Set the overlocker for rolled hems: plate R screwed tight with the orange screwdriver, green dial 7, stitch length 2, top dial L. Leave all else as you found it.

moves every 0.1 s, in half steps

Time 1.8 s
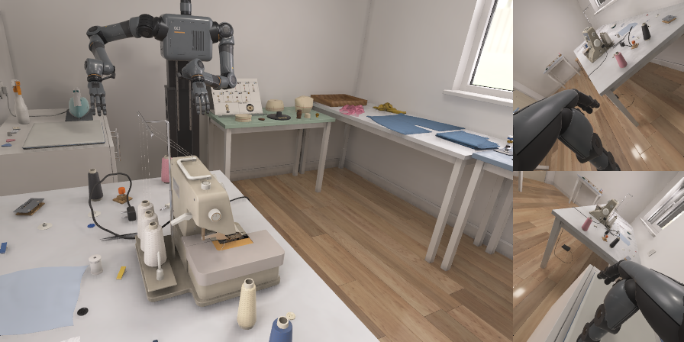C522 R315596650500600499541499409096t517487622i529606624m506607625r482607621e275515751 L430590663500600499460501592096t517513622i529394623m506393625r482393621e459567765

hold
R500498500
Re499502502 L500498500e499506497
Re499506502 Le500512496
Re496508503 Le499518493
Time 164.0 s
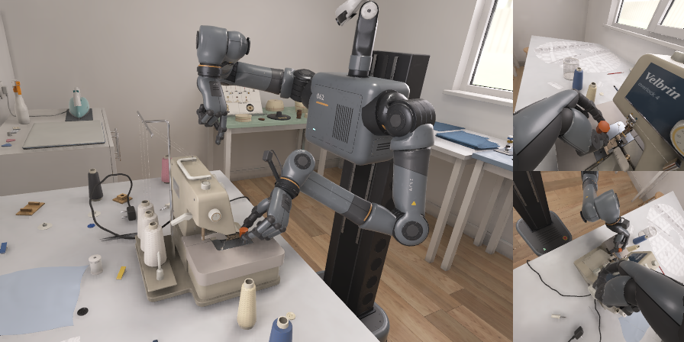C522 R467559476455583534554555436000t535577595i530610621m506540565r487538560e472531557 L501610420427568495480485597007t518469623i525438625m506455564r486457556e610614444

L501506494501538498500
L500506496501536498500
L500506496500536500500
L498506495500538500500
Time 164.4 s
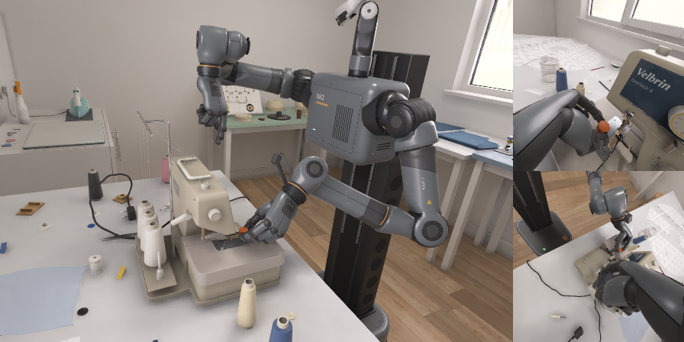C522 R467559476455583534554555436000t535577595i530610621m506540565r487538560e472531557 L500610420428568514506485599007t518469623i525438625m506455564r486457556e618611438

L498506495501538498500e537472460
L498506495501536498500
L500504496500534500500
L501498498500522500500
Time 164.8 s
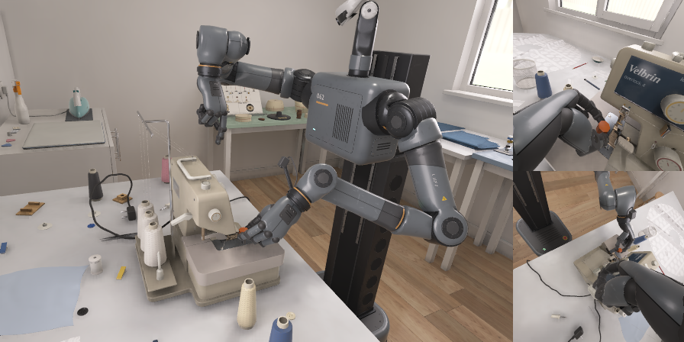C522 R467559476455583534554555436000t535577595i530610621m506540565r487538560e472531557 L500610419434569531529485594007t518469623i525438625m506455564r486457556e625605430

L500494500
L499492502
L501492498
L503494490500492500500
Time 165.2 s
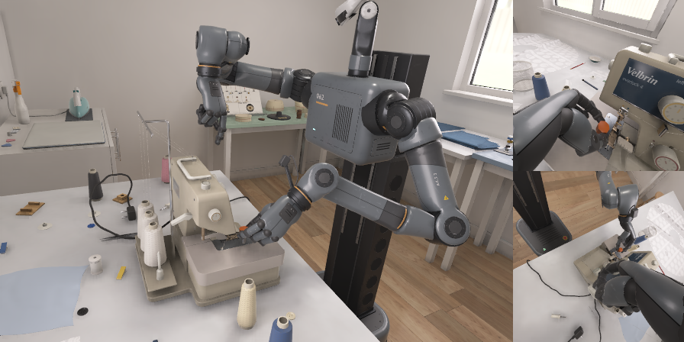C522 R467559476455583534554555436000t535577595i530610621m506540565r487538560e472531557 L500609419435569532530485594006t517469623i525438625m506455564r486457556e625604429

L505496480500482500500
L505496476500476500500
L504494478500478500500
L502496486500486500500e491504500
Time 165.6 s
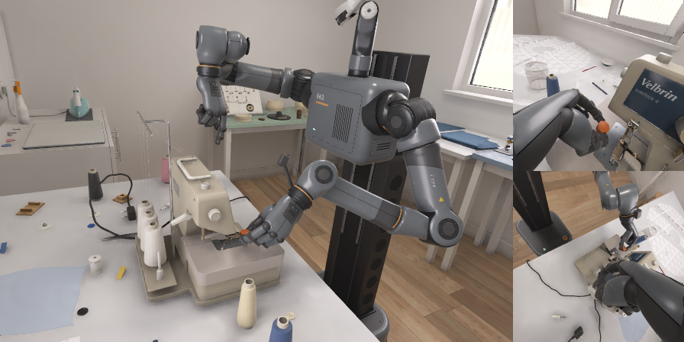C522 R467559476455583534554555436000t535577595i530610621m506540565r487538560e472531557 L501608414431569523517485597006t517469623i525438625m506455564r486457556e623606431

hold
hold
hold
hold
L500500504500490500500
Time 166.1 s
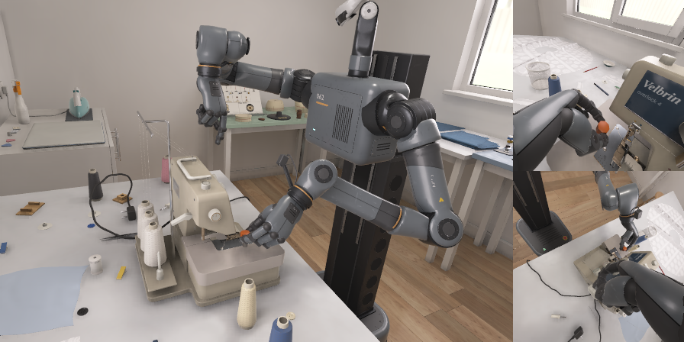C522 R467559476455583534554555436000t535577595i530610621m506540565r487538560e472531557 L501608414430569521515485598006t517469623i525438625m506455564r486457556e622606431

L500500509500480500500
L498500513500474500500
L498500513500470500500
L499500515500464500500
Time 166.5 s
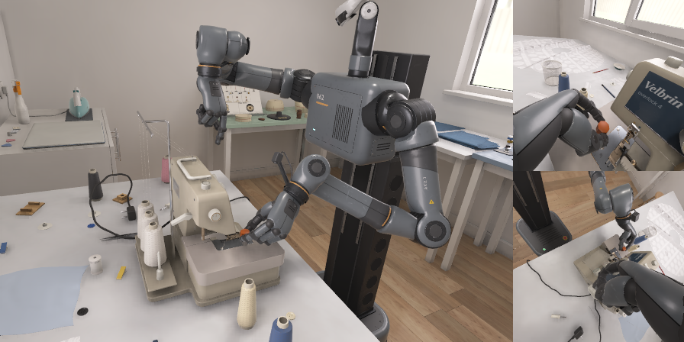C522 R467559476455583534554555436000t535577595i530610621m506540565r487538560e472531557 L501608415428569508497485599006t517469623i525438625m506455564r486457556e617610436

L498500517498460499500
L498502517498458499500e447516528
L497502516500458500500
L497502516500458500500
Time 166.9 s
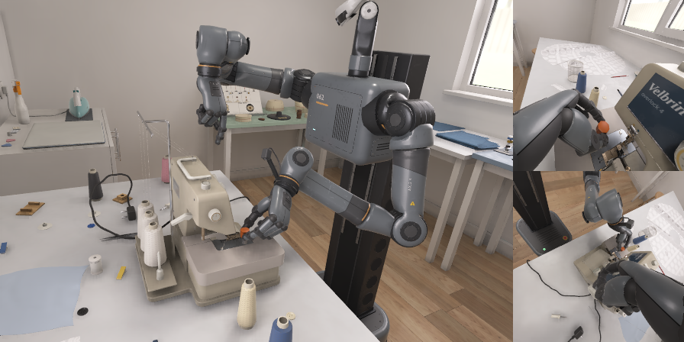C522 R467559476455583534554555436000t535577595i530610621m506540565r487538560e472531557 L501608418429568486467485593006t517469623i525438625m506455564r486457556e606614443

L497502516500460500500
L497504516500464500500
L496504513500466500500
L497502512500472500500
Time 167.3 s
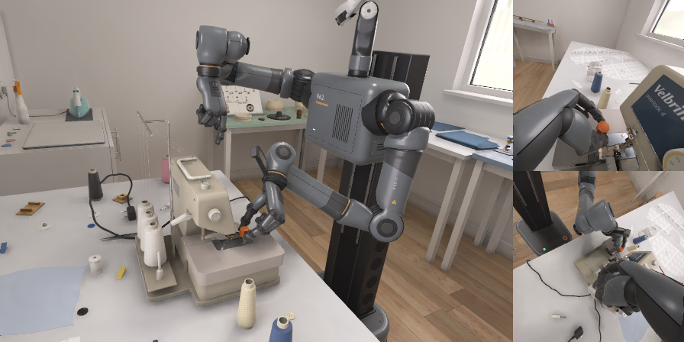C522 R467559476455583534554555436000t535577595i530610621m506540565r487538560e472531557 L500609420435568467443485580006t517469623i525438625m506455564r486457556e595615450

L497502510500478500500e467498513
L498506504500488500500
L500512500501496498500
hold
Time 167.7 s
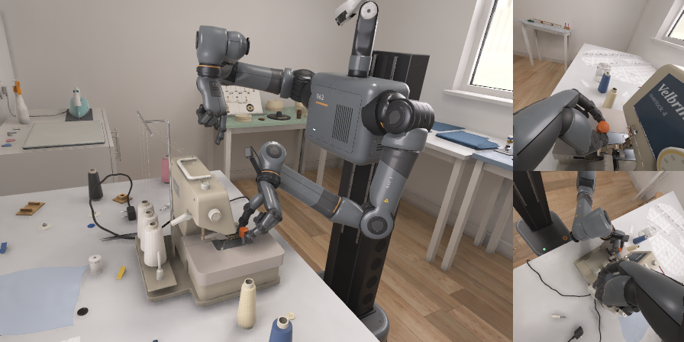C522 R467559476455583534554555436000t535577595i530610621m506540565r487538560e472531557 L500610421439568460434485574006t517469623i525438625m506455564r486457556e591615452

hold
L500504500
hold
hold
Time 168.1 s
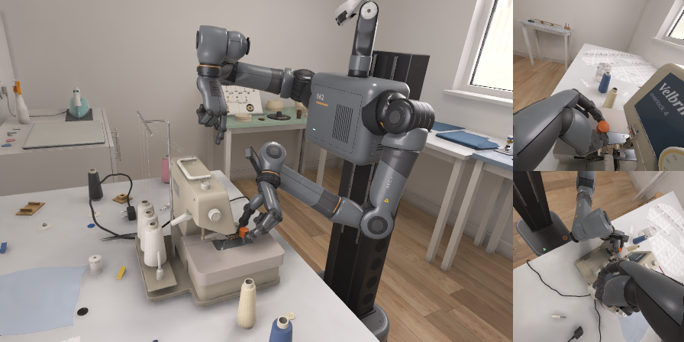C522 R467559476455583534554555436000t535577595i530610621m506540565r487538560e472531557 L500610421439568460434485574006t517469623i525438625m506455564r486457556e591615452

L500506500
L500506500500502500500
L502506496500514500500
L503506495501528498500
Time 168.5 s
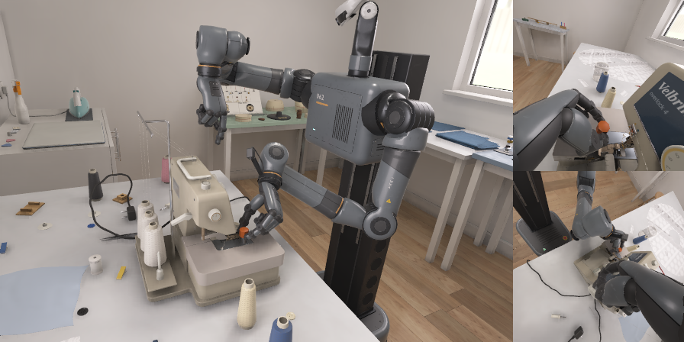C522 R467559476455583534554555436000t535577595i530610621m506540565r487538560e472531557 L500610421437568462437485576006t517469623i525438625m506455564r486457556e592615451

L503506495501536498500
L503506495501536498500
L502506492501536498500e553494468
L501506494502538501500e555490464
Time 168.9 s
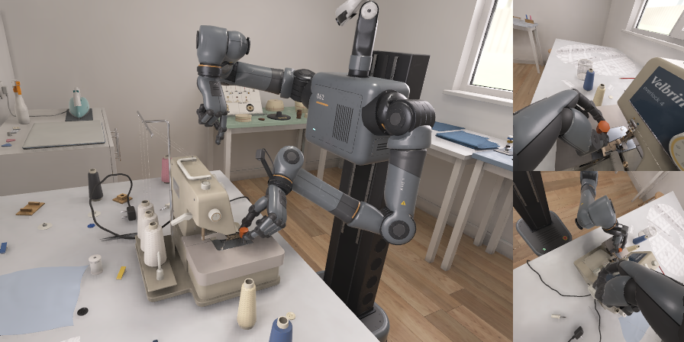C522 R467559476455583534554555436000t535577595i530610621m506540565r487538560e472531557 L500610421429568481462485591007t518469623i525438625m506455564r486457556e602615446

L501506494502538501500
L501506494501536498500
L501506494501536498500
L501506494501536498500
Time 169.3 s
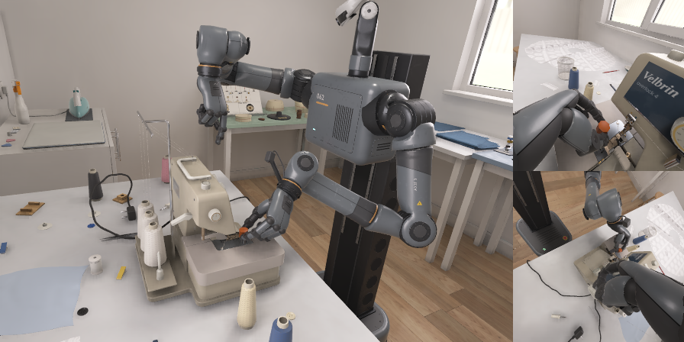C522 R467559476455583534554555436000t535577595i530610621m506540565r487538560e472531557 L500610420427568501486485598007t518469623i525438625m506455564r486457556e612612440

L501506494500536500500e546478465
L501506494500538500500
L501506494501538498500
L499506493501536498500
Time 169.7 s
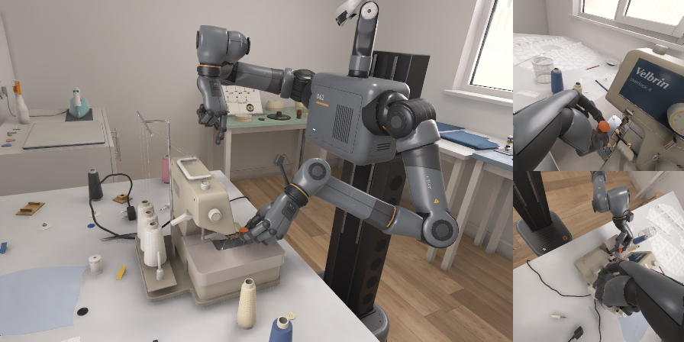C522 R467559476455583534554555436000t535577595i530610621m506540565r487538560e472531557 L501610420430568520512485598007t518470623i525438625m506455564r486457556e621608433

L498506495500536500500
L498504495500534500500
L500500496500522500500
L501494498500506500500
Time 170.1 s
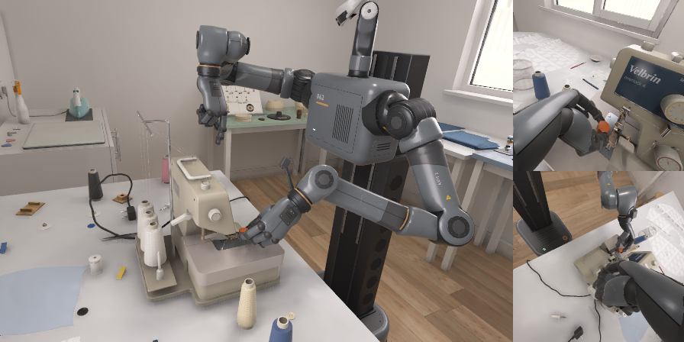C522 R467559476455583534554555436000t535577595i530610621m506540565r487538560e472531557 L500610419434568532530485594007t518469623i525438625m506455564r486457556e626603427

L501494503500488500500e491506505
L501494507498474499500
L503496508498466499500
L501498507500464500500
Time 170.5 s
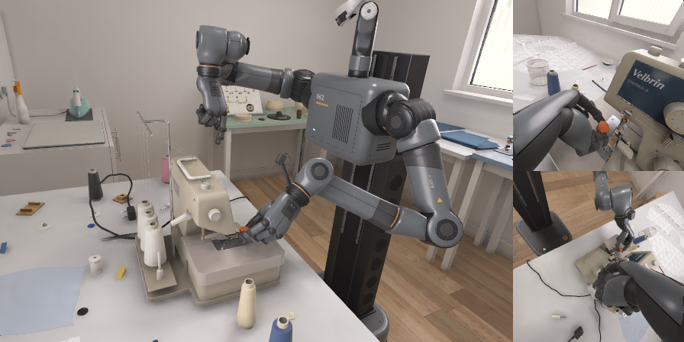C522 R467559476455583534554555436000t535577595i530610621m506540565r487538560e472531557 L501609420430569519512485598006t517469623i525438625m506455564r486457556e622606431

L499500506500464500500
L499502506500466500500
L499500506500466500500e462516524
L501500507500466500500
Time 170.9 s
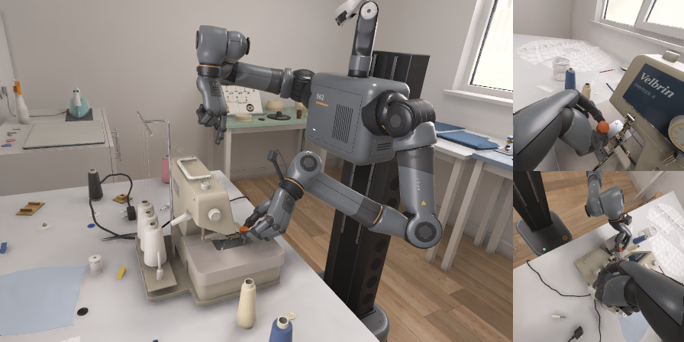C522 R467559476455583534554555436000t535577595i530610621m506540565r487538560e472531557 L501609420427568500486485598006t517469623i525438625m506455564r486457556e614611437

L499500506500464500500
L499500506500464500500
L499500506500466500500
L499500506501466498500e451508523
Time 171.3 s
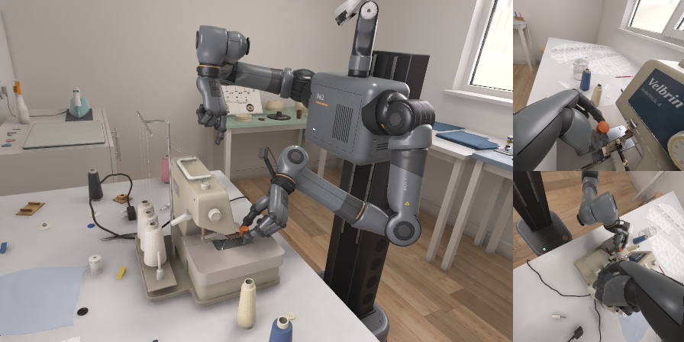C522 R467559476455583534554555436000t535577595i530610621m506540565r487538560e472531557 L501609421429568482461484591006t517469623i525438625m506455564r486457556e605614443

L497500505501466498500
L497500505498464499500
L497502505498464499500
L497504505500468500500
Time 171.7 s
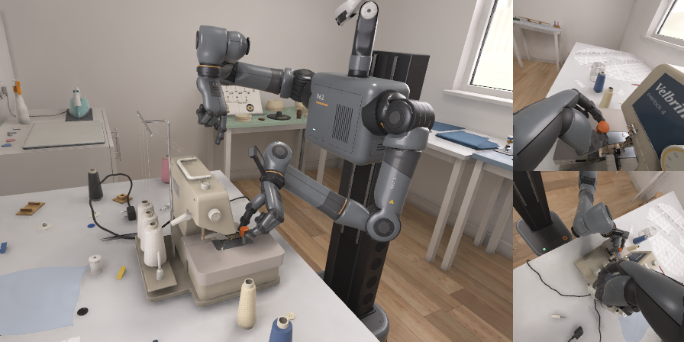C522 R467559476455583534554555436000t535577595i530610621m506540565r487538560e472531557 L500609421437568464439485578006t517469623i525438625m506455564r486457556e594615449

L498508504500480500500
L500510500500494500500
L502506496500514500500
L503506495501528498500
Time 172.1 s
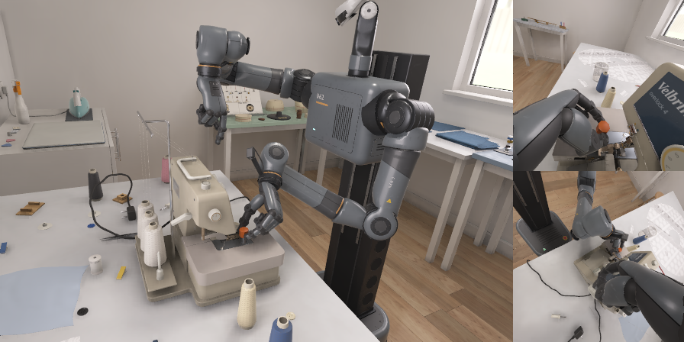C522 R467559476455583534554555436000t535577595i530610621m506540565r487538560e472531557 L500610421436568464439485578007t517469623i525438625m506455564r486457556e592615451

L503506495501536498500
L501506494503538499500e554502493
L503506495502536501500
L503506495500536500500
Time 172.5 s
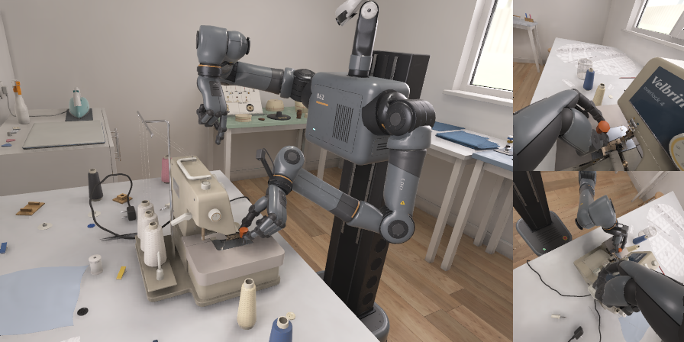C522 R467559476455583534554555436000t535577595i530610621m506540565r487538560e472531557 L500610421430568479458484590007t518469623i525438625m506455564r486457556e603615448

L501506494500538500500
L502506492501538498500
L501506494501536498500t500488496
L501506494500536500500
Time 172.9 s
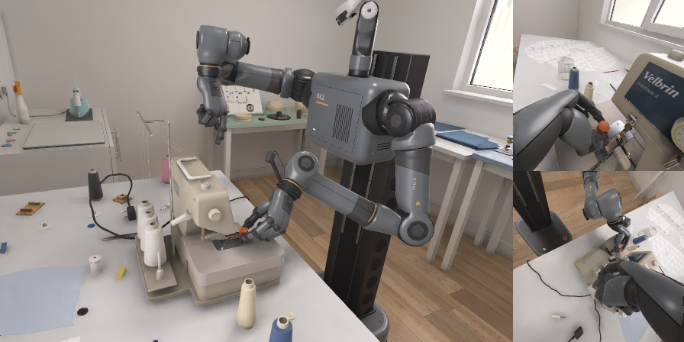C522 R467559476455583534554555436000t535577595i530610621m506540565r487538560e472531557 L500610420427568500486485598007t517469623i525438625m506455564r486457556e612613443

L501506494500538500500
L501506494501538498500e541480462
L499506493501536498500
L498506495500534500500
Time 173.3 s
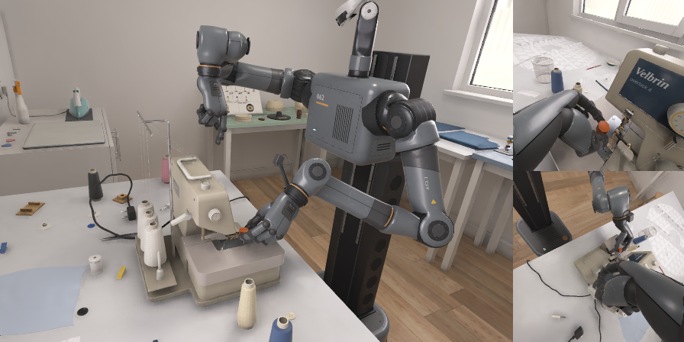C522 R467559476455583534554555436000t535577595i530610621m506540565r487538560e472531557 L500610420430568519512485598007t517470623i525438625m506455564r486457556e620609436

L499506497500522500500
hold
hold
L499506497499516497500
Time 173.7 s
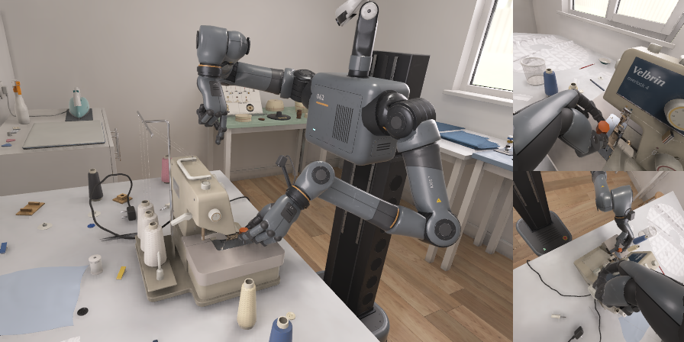C522 R467559476455583534554555436000t535577595i530610621m506540565r487538560e472531557 L500610420431568524519485597006t517469623i525438625m506455564r486457556e623608434

L498504495499528497500
L500500496500522500500e518478473
L501496498500506500500
L503494504500488500500
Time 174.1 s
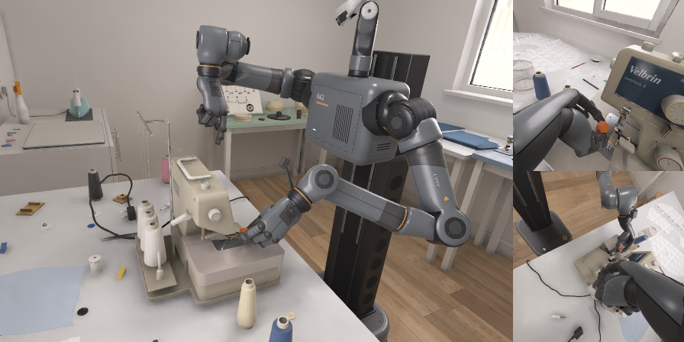C522 R467559476455583534554555436000t535577595i530610621m506540565r487538560e472531557 L500610419435569532530485594006t516469623i525438625m506455564r486457556e625604429

L501494507500474500500
L500496509500466500500
L501498507500466500500t504488497
L502500505500466500500
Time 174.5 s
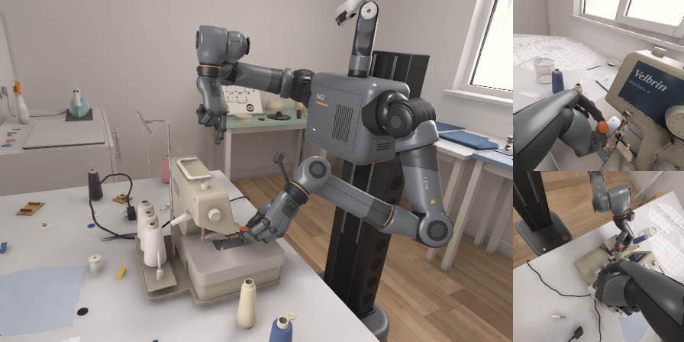C522 R467559476455583534554555436000t535577595i530610621m506540565r487538560e472531557 L501609420429569515505485599006t515469623i525438625m506455564r486457556e620609436

L502500505500464500500e464518525
L499500506498464499500
L499500506498466499500
L499500506500466500500
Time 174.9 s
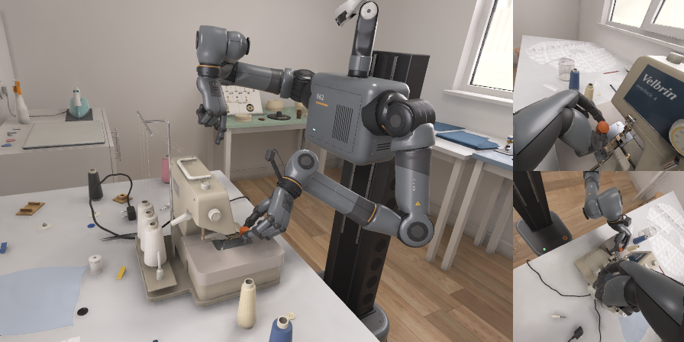C522 R467559476455583534554555436000t535577595i530610621m506540565r487538560e472531557 L501609420427569498483485597006t516469623i525438625m506455564r486457556e612613441

L498500508500466500500
L499500506500466500500
L497500505500464500500
L497500505500464500500e449504522
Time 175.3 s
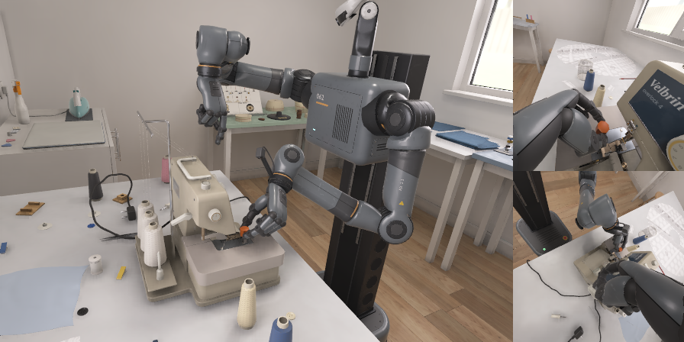C522 R467559476455583534554555436000t535577595i530610621m506540565r487538560e472531557 L500609421431568476455485588006t516469623i525438625m506455564r486457556e602615448

L497500505500466500500
L497502505500466500500
L497504505500468500500
L498506504501480498500
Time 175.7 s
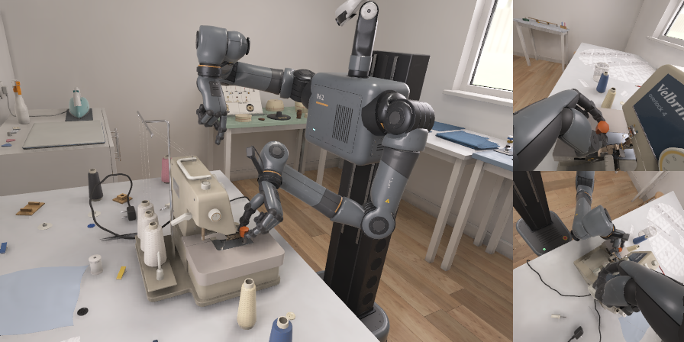C522 R467559476455583534554555436000t535577595i530610621m506540565r487538560e472531557 L500610421438568461435484575006t516469623i525438625m506455564r486457556e592615453

L499510502t505488497
L502508496500514500500
L504506495500528500500
L503506495500536500500e551500469
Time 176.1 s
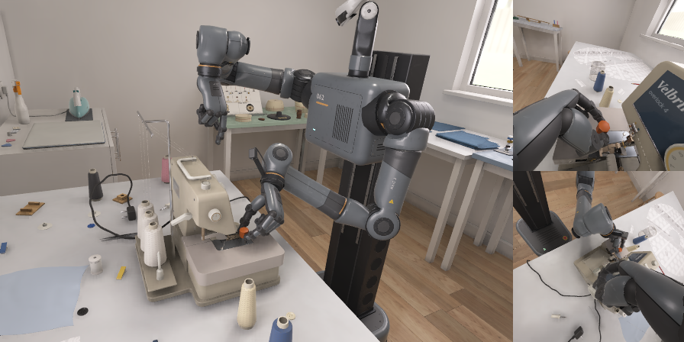C522 R467559476455583534554555436000t535577595i530610621m506540565r487538560e472531557 L501610421434568468444485582007t518470623i525438625m506455564r486457556e595616452

L501504494501538498500
L501504494501538498500t501488497
L503504495500536500500
L503504495500536500500e553488468
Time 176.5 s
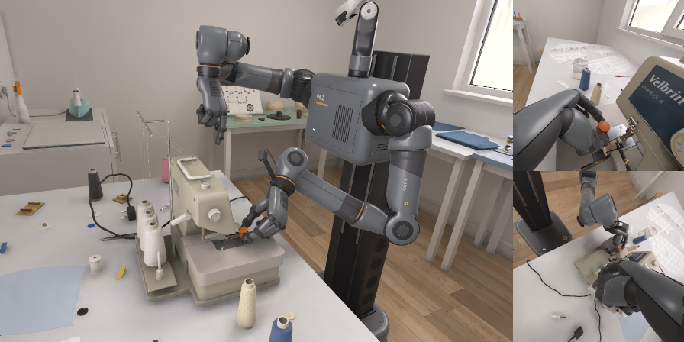C522 R467559476455583534554555436000t535577595i530610621m506540565r487538560e472531557 L501610421428568486467485593007t518470623i525438625m506455564r486457556e605615446

L501504494500536500500
L501506494500538500500
L501506494501538498500
L500504496501536498500
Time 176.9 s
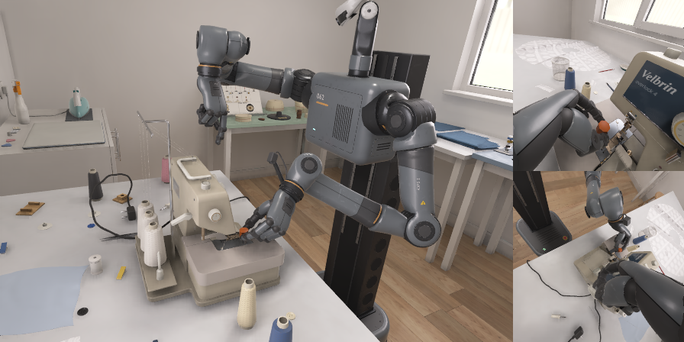C522 R467559476455583534554555436000t535577595i530610621m506540565r487538560e472531557 L501610420427569505493485599007t518470623i525438625m506455564r486457556e615612440

L498504495500536500500e541478466
L498506495502538501500
L499506493503538499500
L498504495501536498500
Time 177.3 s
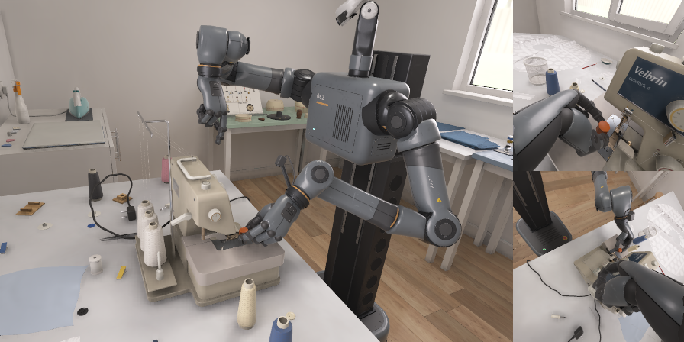C522 R467559476455583534554555436000t535577595i530610621m506540565r487538560e472531557 L501610419431568524519485597007t518470623i525438625m506455564r486457556e622607433

L498504495500534500500
L499498497500522500500
L500494500500506500500t500488496e504490487
L500492504500488500500
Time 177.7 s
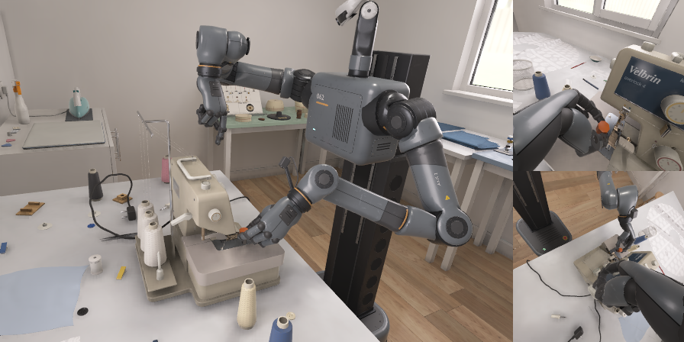C522 R467559476455583534554555436000t535577595i530610621m506540565r487538560e472531557 L500610419434569532529485594006t516469623i525438625m506455564r486457556e625603428

L502494505500474500500
L503498508498466499500
L501500507498464499500
L499500506500464500500
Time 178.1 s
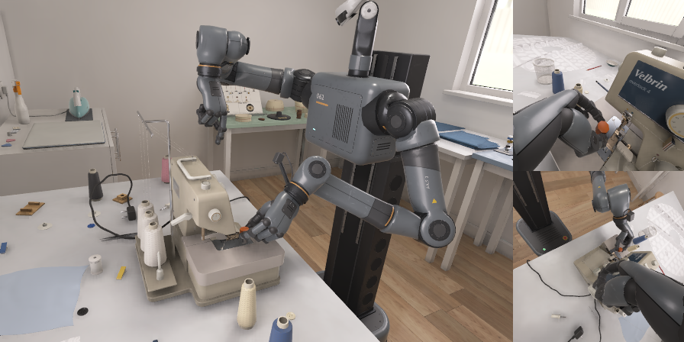C522 R467559476455583534554555436000t535577595i530610621m506540565r487538560e472531557 L501609420429569514505485599006t515469623i525438625m506455564r486457556e620608434

L499500506500464500500t504489497
L501500507500466500500e462518524
L499498506500466500500
L499500506500466500500
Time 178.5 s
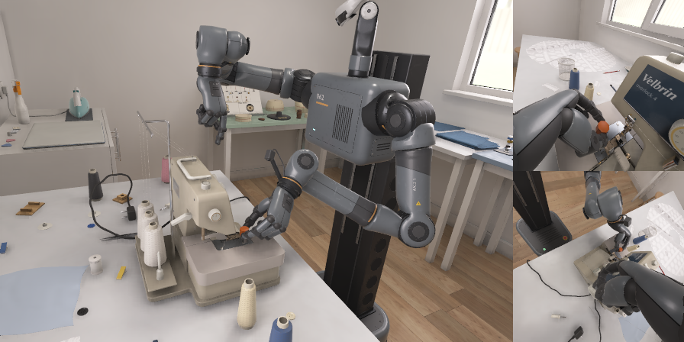C522 R467559476455583534554555436000t535577595i530610621m506540565r487538560e472531557 L501609420427568496480485597006t516469623i525438625m506455564r486457556e612613440

L499500506500466500500
L499500506498464499500
L497500505498468499500e455506520
L498500504500480500500
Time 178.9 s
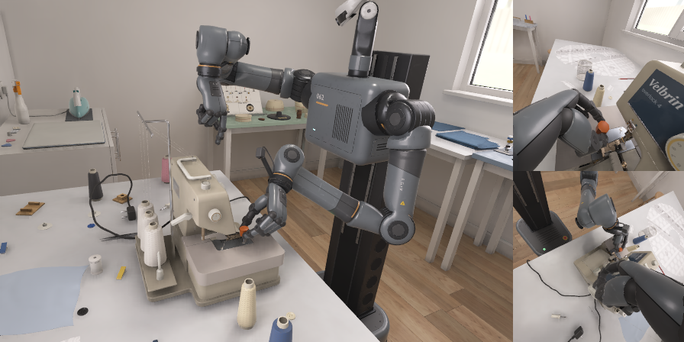C522 R467559476455583534554555436000t535577595i530610621m506540565r487538560e472531557 L500609421431568478457485589006t516469623i525438625m506455564r486457556e602615446

hold
hold
hold
L499498502500486500500
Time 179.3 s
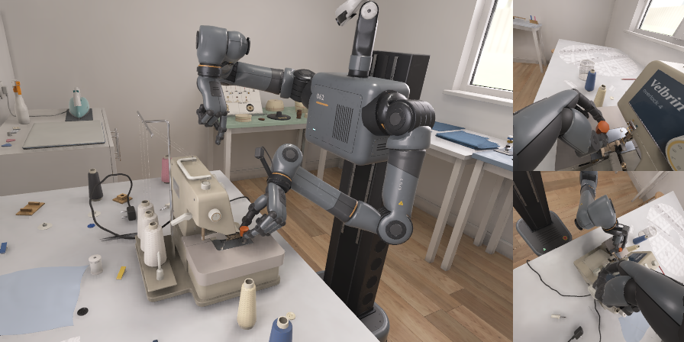C522 R467559476455583534554555436000t535577595i530610621m506540565r487538560e472531557 L501609421431569476455485588006t516469623i525438625m506455564r486457556e601615446

L498500504500470500500
L497502507500464500500
L497504507500468500500
L498506504500480500500
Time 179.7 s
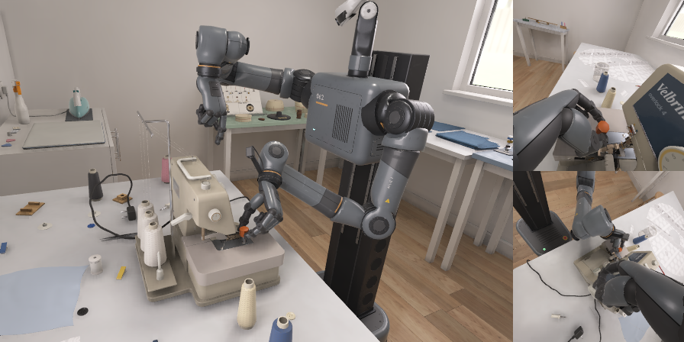C522 R466559476455583534554555436000t535577595i530610621m506540565r487538560e472531557 L500610422438568461436485575006t516469623i525438625m506455564r486457556e592615452

L500510500500494500500
L502508496500512500500e521500484
L503504495501528498500
L503504493501536498500
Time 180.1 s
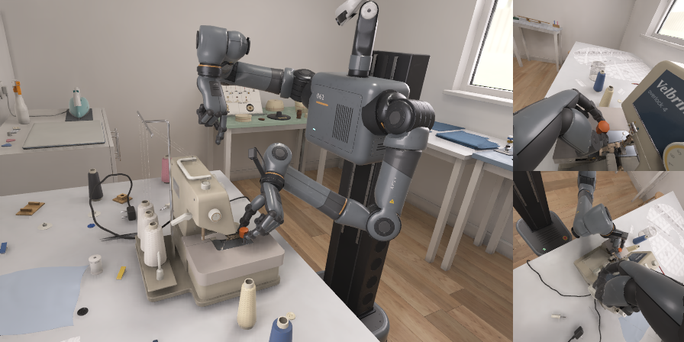C522 R467559476455583534554555436000t535577595i530610621m506540565r487538560e472531557 L500610421435569468444485582006t517469623i525438625m506455564r486457556e595615450

L503504493500538500500
L503504495500536500500
L501504494500536500500
L501504494501536498500e551488464
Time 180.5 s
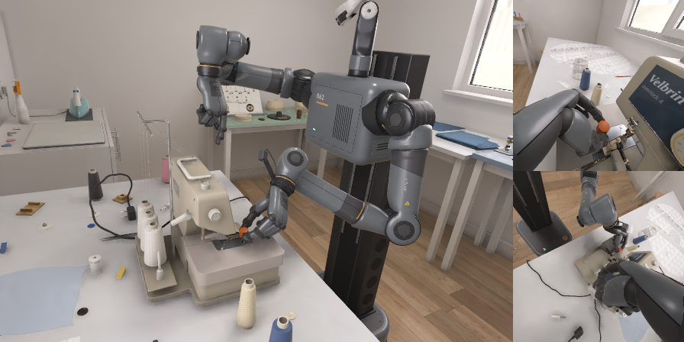C522 R467559476455583534554555436000t535577595i530610621m506540565r487538560e472531557 L500610421428568486467485593007t518469623i525438625m506455564r486457556e605614445

L501504494501538498500
L501504494500538500500
L501504494502536501500
L501504494500536500500
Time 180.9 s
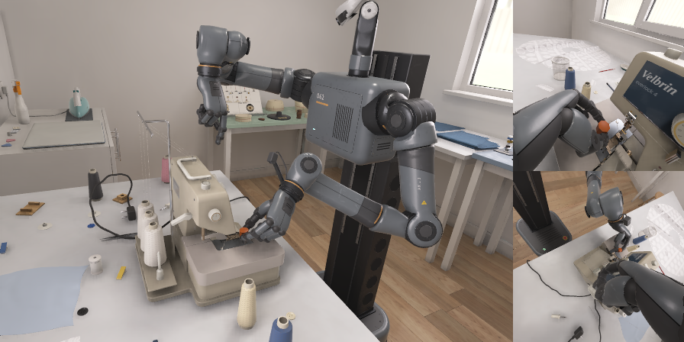C522 R467559476455583534554555436000t535577595i530610621m506540565r487538560e472531557 L501610420427568505493485599007t518469623i525438625m506455564r486457556e615611438

L498504495500538500500
L498504495501536498500e538476463
L499504493501536498500
L499504493500536500500
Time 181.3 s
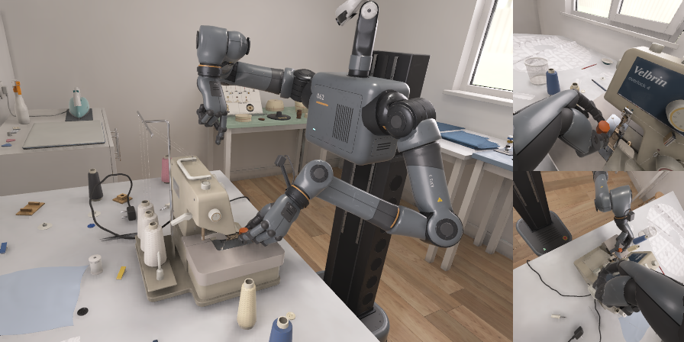C522 R467559476455583534554555436000t535577595i530610621m506540565r487538560e472531557 L500610419431569524519485597007t518470623i525438625m506455564r486457556e622606431

L498504495500534500500
L499498497500522500500
L500494500500508500500
L501492503500488500500
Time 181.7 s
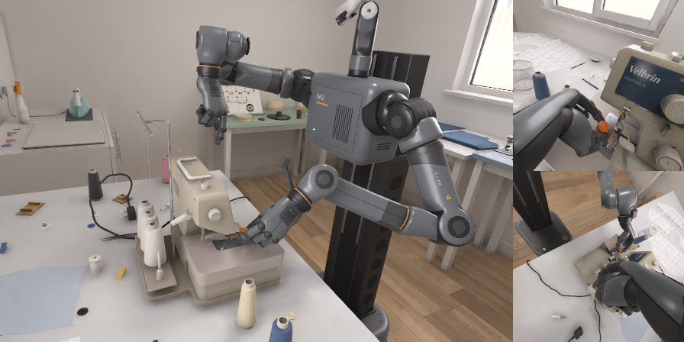C522 R467559476455583534554555436000t535577595i530610621m506540565r487538560e472531557 L500610419434569531529485594007t517469623i525438625m506455564r486457556e626603427

L502494505500472500500e479520521
L501496507500466500500
L501498507500466500500
L501500507500464500500
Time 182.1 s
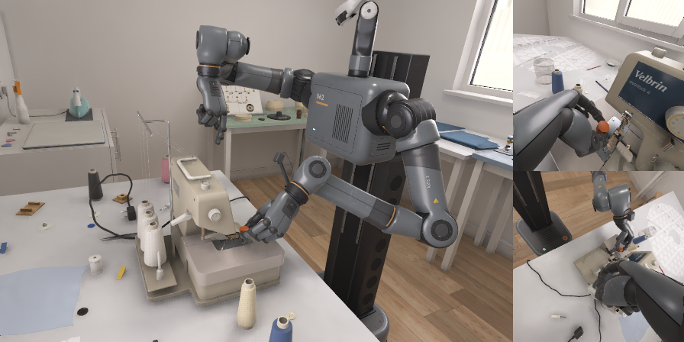C522 R467559476455583534554555436000t535577595i530610621m506540565r487538560e472531557 L501609420429568515505485599007t517469623i525438625m506455564r486457556e620607432

L501502507498464499500
L499500506498466499500
L499500506500466500500e456516521
L499500506500464500500
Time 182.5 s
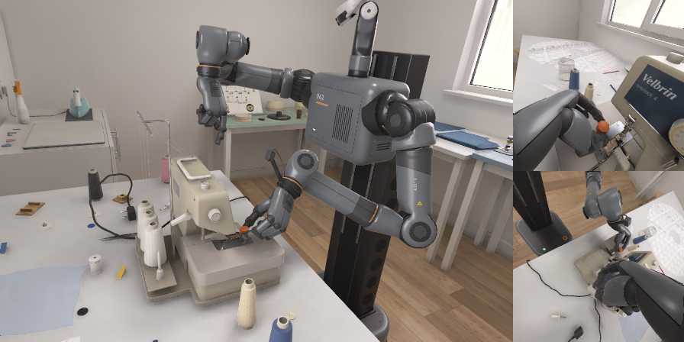C522 R467559476455583534554555436000t535577595i530610621m506540565r487538560e472531557 L501609420427568495479485597007t517469623i525438625m506455564r486457556e612612439

L499500506500464500500
L497500507500466500500
L497500505500466500500
L497500505500466500500
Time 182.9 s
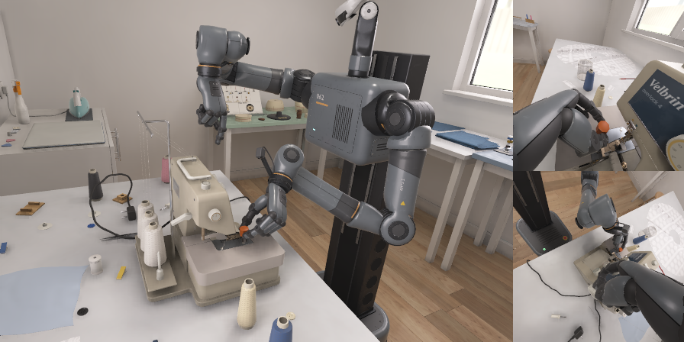C522 R467559476455583534554555436000t535577595i530610621m506540565r487538560e472531557 L500609421431568477455485588006t517469623i525438625m506455564r486457556e602615445

L497500505500466500500e449502522
L497502505500464500500
L497502505500466500500
L498506504501480498500
